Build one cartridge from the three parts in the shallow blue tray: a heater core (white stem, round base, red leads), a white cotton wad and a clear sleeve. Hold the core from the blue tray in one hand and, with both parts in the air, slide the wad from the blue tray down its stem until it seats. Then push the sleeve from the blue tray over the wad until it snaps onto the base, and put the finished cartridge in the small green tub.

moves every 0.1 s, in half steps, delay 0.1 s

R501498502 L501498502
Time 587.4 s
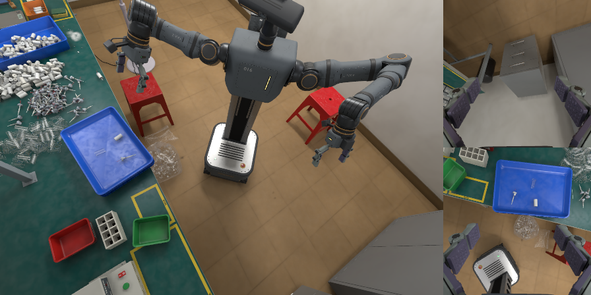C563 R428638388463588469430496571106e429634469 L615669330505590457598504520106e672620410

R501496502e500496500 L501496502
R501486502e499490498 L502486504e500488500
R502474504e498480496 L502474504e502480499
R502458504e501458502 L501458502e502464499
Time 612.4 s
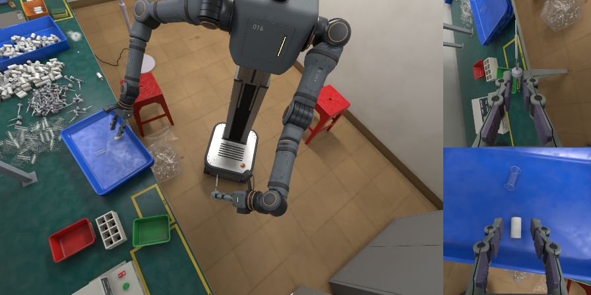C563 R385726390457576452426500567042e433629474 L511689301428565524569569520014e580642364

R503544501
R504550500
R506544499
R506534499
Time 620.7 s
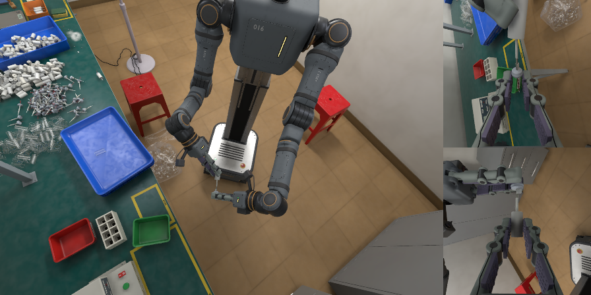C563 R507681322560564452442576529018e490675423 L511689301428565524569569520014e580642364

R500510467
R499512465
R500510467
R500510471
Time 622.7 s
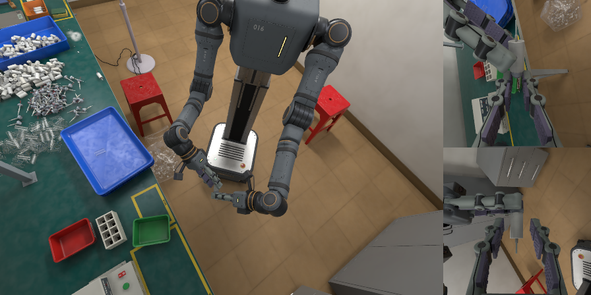C563 R506684312560564452442576529044e490672416 L511689301428565525569569520014e580642364

R447464523501502502500
R427468528502506504500
R403490538504514509500
R384514544509520514500
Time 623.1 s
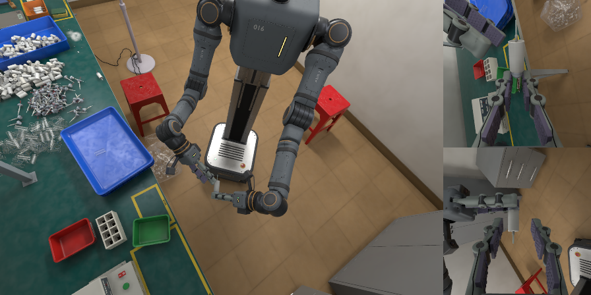C563 R496680316557565450442575532044e481671419 L511689301428565525569569520014e580642364

R371532550511524519500
R365540551512526521500
R363544552510526522500
R361546553511526523500 L503494505
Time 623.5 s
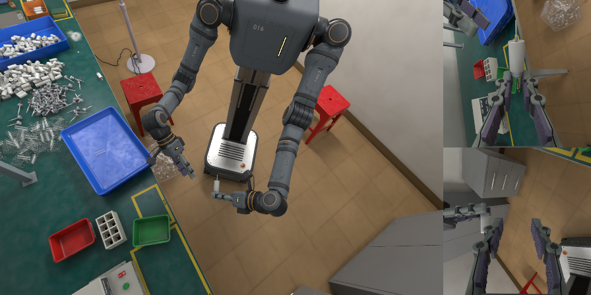C563 R476686323544573448440567543044e467669429 L511689301428565525569569520014e580642364

R361548553509526524500 L497472508499506503500
R361546553510526526500 L491448513497512504500
R361546553510526526500 L483418519496518506500
R361544553511524528500 L478400524495522507500
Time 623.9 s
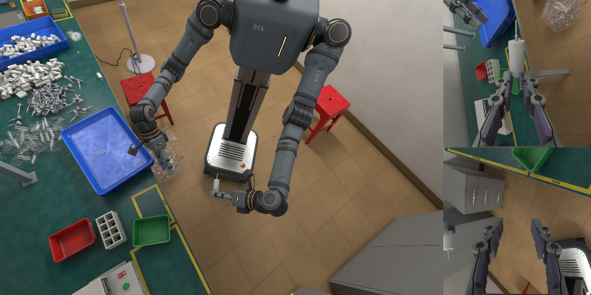C563 R454693331527581447438556555044e455665439 L510684302428564527569570517014e579641363

R361546553509524529500 L478398524495524507500
R361544553509522529500 L481408520499518503500
R361544553510522531500 L489436514528488489500
R361544553510522531500 L496462511560454473500
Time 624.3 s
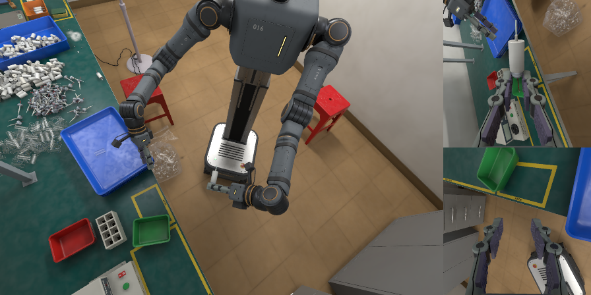C563 R433701339508586450438544565044e447659446 L506669305430563533569571511014e576636362

R359542554508522531500 L501484506585426460500
R360540556508520531500 L503492505597412453500
R359530556509518533500 L504496505600408450500
R359524556509518533500 L503498505603406451500
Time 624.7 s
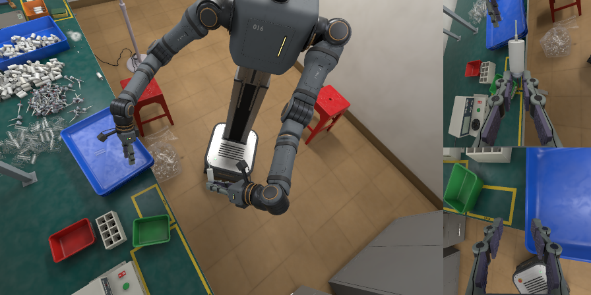C563 R411707346489588454440531573044e443654450 L506668305430563534565537566014e576636362

R360526556509518533500 L504498505605406450500
R362532555509516533500 L504498503605406450500
R364542554511514532500 L504498503605406450500
R366550553512514534500 L504498503604408448500
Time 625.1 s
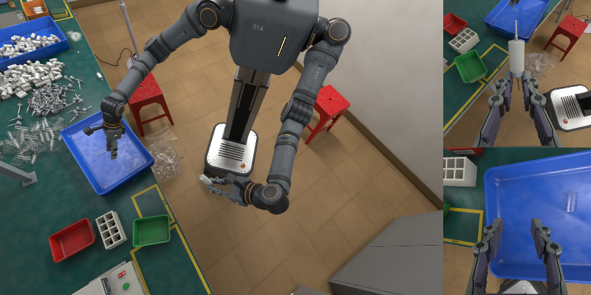C563 R389712354471587460442517580044e441652450 L506668305430563534525478594014e576636362

R369556551511514532500 L504498503604408448500
R377560548508512531500 L504498503605408450500
R402560540508508525500 L504498503605406450500
R434556529507506519500 L504498505599410453500
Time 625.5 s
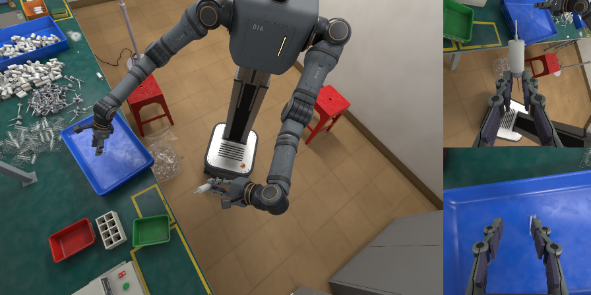C563 R368721362455583466446505584044e443654443 L505668305430563534471432567014e576635362

R466540516 L504496505574434465500
L504496505543460479500
hold
R505500502499500503500
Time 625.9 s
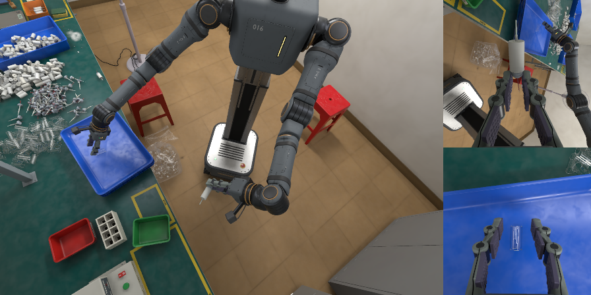C563 R363726364451581469447500585044e445655439 L506668305430563534445422531014e576636362

L503498505502498499500
hold
hold
R505512502
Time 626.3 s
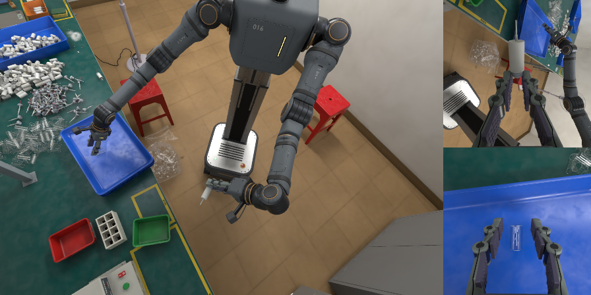C563 R364727364450581468447500585044e445655439 L505668305430563534444422529014e576636362

R507530501
R507546501
R505550502
R505542502
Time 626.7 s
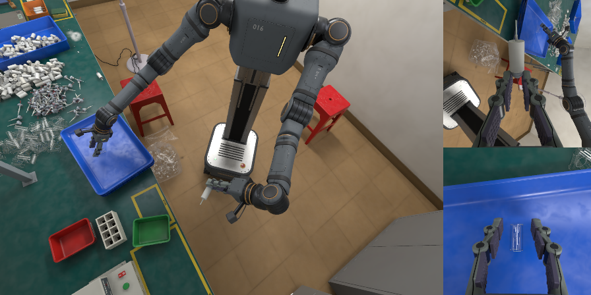C563 R364733364450581468447500585044e447656435 L505668305430563534444422529014e576636362

R505530502
R505516502
hold
hold
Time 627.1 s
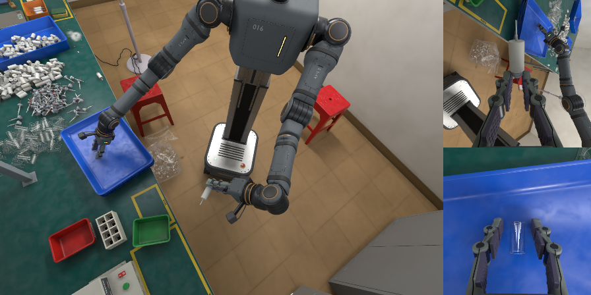C563 R364737363450581468447500585044e448657432 L505668305430563534444422529014e576636362

R504496503500500500473
R504496503
hold
hold
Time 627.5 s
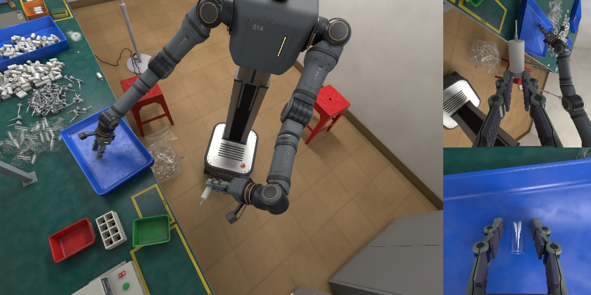C563 R364737364451581468447500585036e448656432 L505668305430563534444422529014e576636362

hold
hold
hold
R504496503501500502492
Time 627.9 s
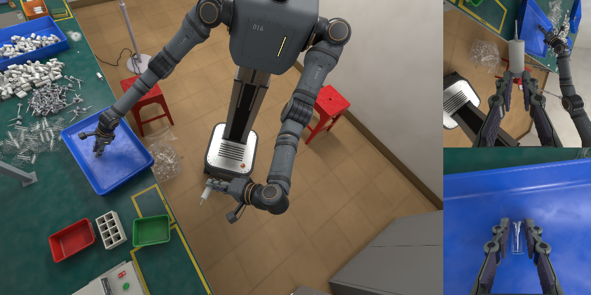C563 R364737364451581468447500585023e448656432 L505668305430563534444422529014e576636362

hold
hold
hold
hold
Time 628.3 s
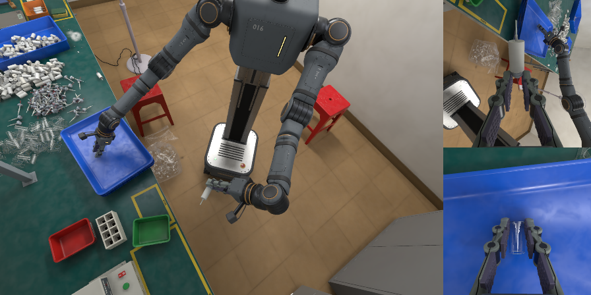C563 R364737364450581469447500585023e448657432 L505668305430563534444422529014e576636362

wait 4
R504494503
hold
hold
R504494503
hold
hold
hold
R504480503
R505464502
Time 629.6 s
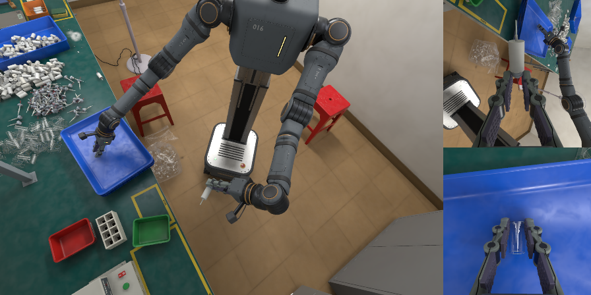C563 R364737364450581469447500585023e448657432 L505668305430563534444422529014e576636362

R510438497499500498500
R520420491496498495500
R546414471492496493500
R572418452490494487500
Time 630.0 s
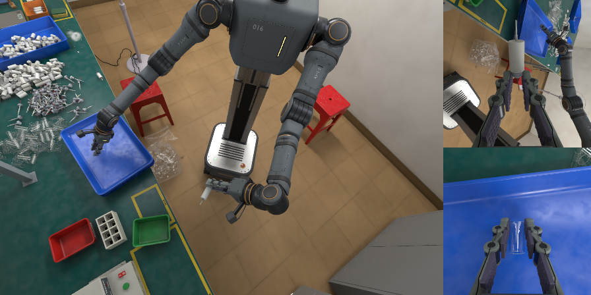C563 R366728363451581468447501585023e445656440 L505668305430563534444422529014e576636362

R597424434485492483500
R611428425483490479500
R615430421482488480500
R617432420482488480500
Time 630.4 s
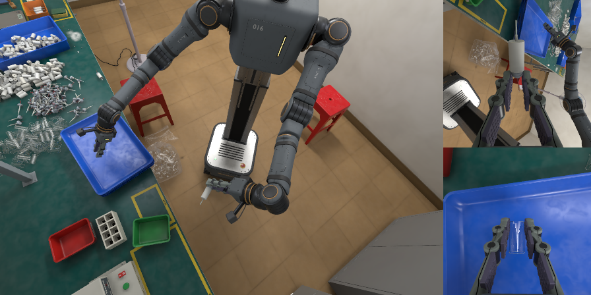C563 R379717353459582461444511582023e445656445 L506668305430563534444422529014e576636362

R617432420482486480500
R617432420481486478500
R617430420481486478500
R616430418482486480500
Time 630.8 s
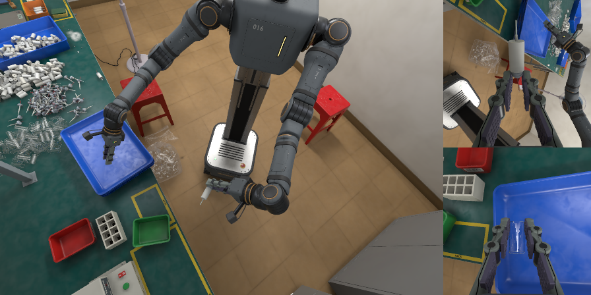C563 R396707341470582451440524577023e446657444 L505668305430563534444422529014e576636362

R618430417482486480500
R616432418482486480500
R617430420480486481500
R617432420481484483500
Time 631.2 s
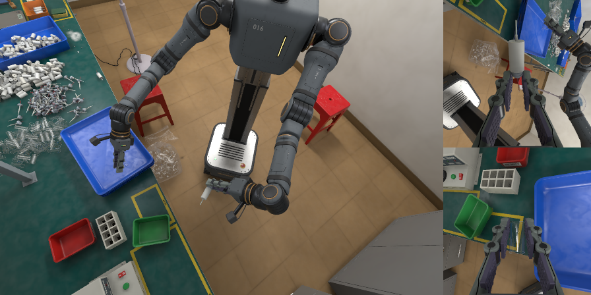C563 R414698328482579441439538569023e450661439 L505668305430563534444422529014e576636362

R615430421481484483500
R615430421481484483500
R615430421482484482500
R617430420481484483500
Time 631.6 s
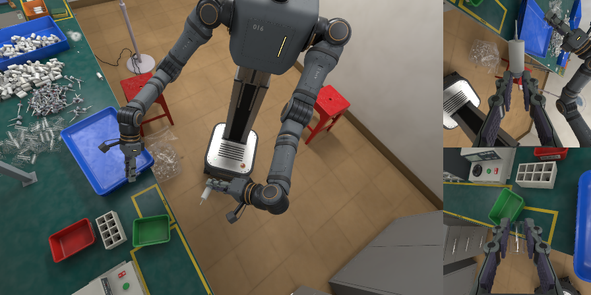C563 R431687316494574433438550560023e457664430 L505668305430563534444422529014e576636362

R616430423482484484500
R616432423482482484500
R616432423482482484500
R616432423482482484500
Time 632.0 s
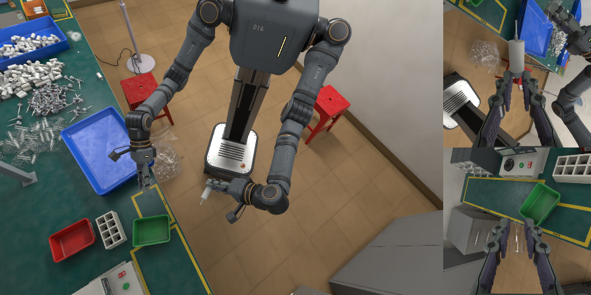C563 R449677304506567426438560550023e466665419 L505668305430563534444422529014e576636362

R616430423482482484500
R616430423480482485500
R614432423480482485500
R613436426481482487500
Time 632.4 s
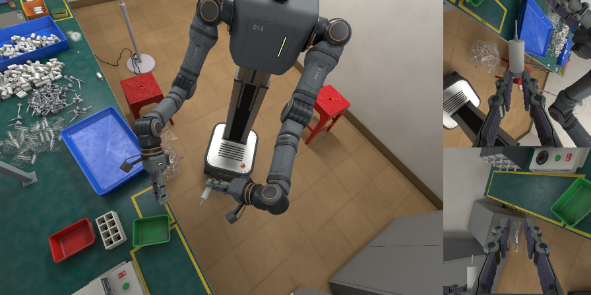C563 R466667291519559421439570537023e476664408 L505668305430563534444422529014e576636362

R605460437486486489500
R594486451489490492500
R579512471492496497500
R565526491493502499500
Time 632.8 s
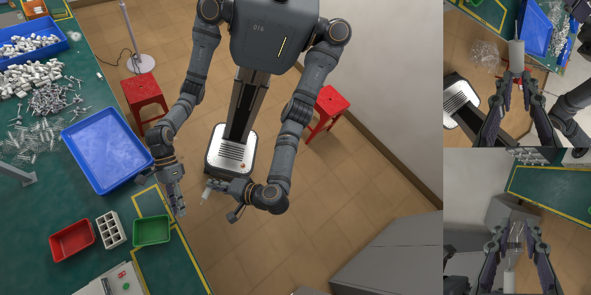C563 R482662281528551419440575528023e485661402 L506668305430563534444422529014e576636362

R548522513490510503500
R534512530487516506500
R523502540486518507500
R517496541487516506500
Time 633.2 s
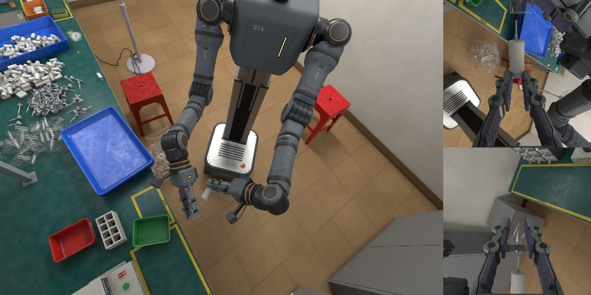C563 R489665282523547415441576526023e494667407 L506668305430563534444422529014e576636362

R510496531491512504500
hold
hold
hold
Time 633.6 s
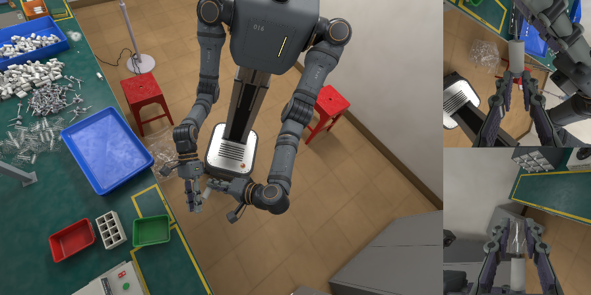C563 R491665287517544412441576527023e499670411 L506668305430563534444422529014e576636362

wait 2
R502496504
hold
R503498505
R503500507499498498500
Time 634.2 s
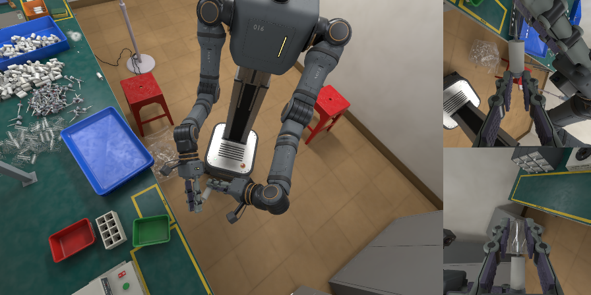C563 R491665287516544412441576527023e499670411 L506668305430563534444422529014e576636362

R503500510
R503500512
hold
R506500508
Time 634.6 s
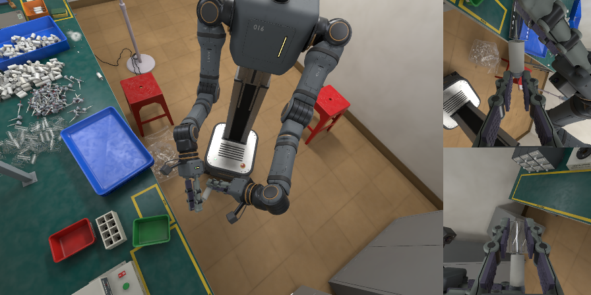C563 R491665288517543412441576526023e499670413 L506668305430563534444422529014e576636362

R507500505
R506500504500498500500
R506502504504494498500
R506502504507490497500
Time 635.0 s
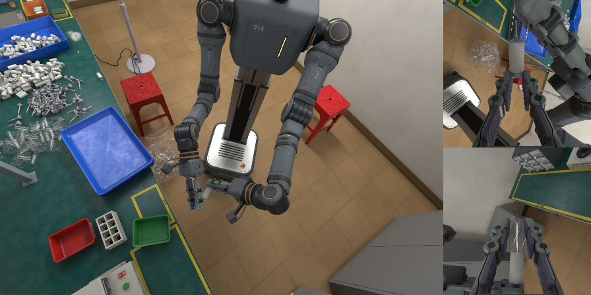C563 R492665288518543412441576526023e499670413 L506668305430563534444422529014e576636362

R506502504511486495500
R506502504513484494500
R507500505513484494500
R508500507511486495500
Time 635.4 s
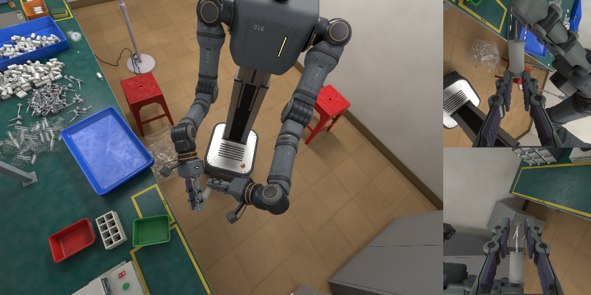C563 R492666288524547415441576525023e495669410 L506668305430563534444422529014e576636362

hold
R508498507505494497500
hold
R506498508
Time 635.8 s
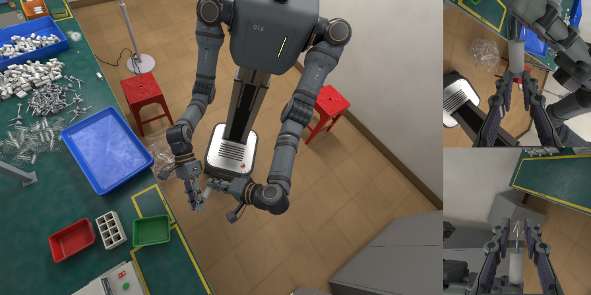C563 R492666288528549418440576525023e494668409 L506668306430563535444422529014e576636362

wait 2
R503496505502500499500
R501496502499502498500
R497494499494508501500
R494492501490514503500
R492492502485520505500
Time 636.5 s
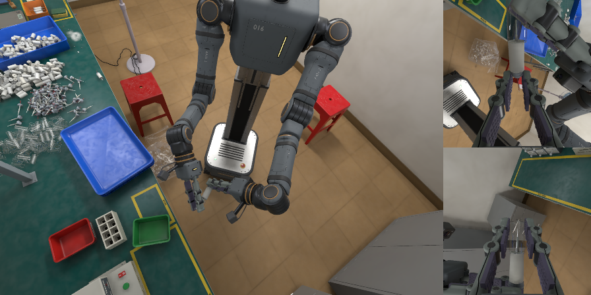C563 R492666287527548417441577525023e495669410 L506668305430563534444422529014e576636362

R493490503482522509500
R497492504486518507500
hold
hold
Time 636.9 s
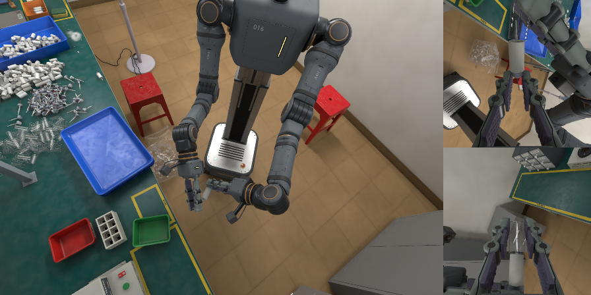C563 R491665288516542411441577525023e500671413 L506668305430563534444422529014e576636362

R499498503498502501500
hold
hold
R502498504502500499500
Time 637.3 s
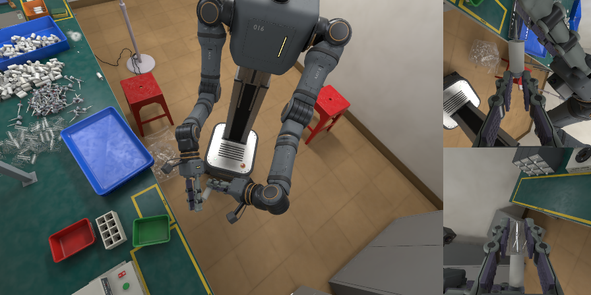C563 R491665288515541410441577525023e500671413 L506668305430563534444422529014e576636362

R503498505
R503498505504500498500
R504500505
hold
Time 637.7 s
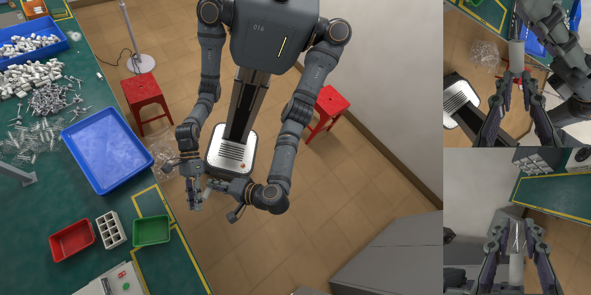C563 R491665288515542411441577526023e500671413 L506668305430563534444422529014e576636362

R505500502
R505500502
hold
R504500503500498500500
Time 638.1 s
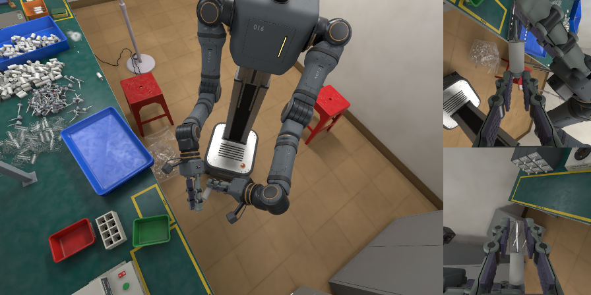C563 R492666288515543411442577527023e500671413 L506668305430563534444422529014e576636362

R504500503502496499500
R504500503504496498500
R504500503505494497500
R504500503505492497500
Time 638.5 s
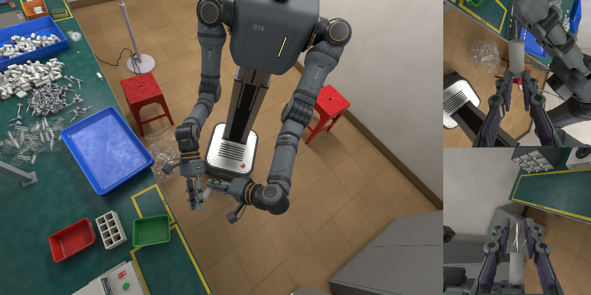C563 R492666288517544412442577527023e500670413 L506668305430563534444422529014e576636362

R504500503507490497500
R504500505509488496500
R504500505511486495500
R506500504511486495500
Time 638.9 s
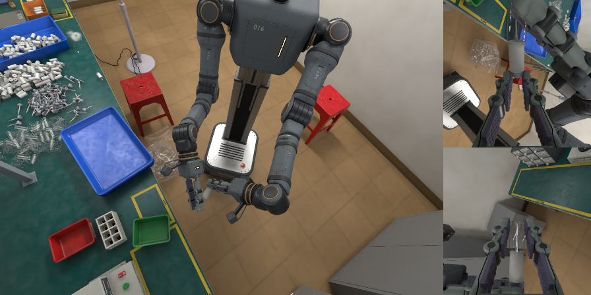C563 R492666288522547414442577527023e496669411 L506668305430563534444422529014e576636362

R506500504511486495500
hold
hold
R502498504502496499500
